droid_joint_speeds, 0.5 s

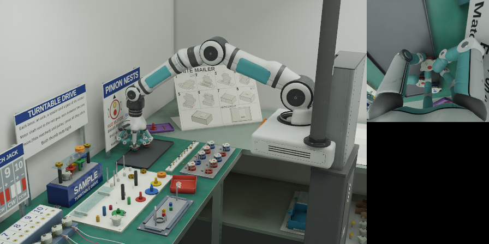R joints -5 62 64 0 51 66, 752 63 29, 5 0 -100, 49 -87 2, 28, tips 0 -21 146, 26 -8 109, 13 18 147, -13 18 146, -26 -8 109. Torso joints 671. Camera -348 1736 885, 43 -83 -35, -89 -46 0

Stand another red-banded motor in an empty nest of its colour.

[0.00, -0.19, 0.12, 0.01, 0.07, -0.18, 0.92, 0.000, 0.000, 0.000, 0.000, 0.000, 0.000, 0.000, 0.000, 0.000, 0.000, 0.000, 0.000, 0.000, 0.000, 0.000, 0.000]
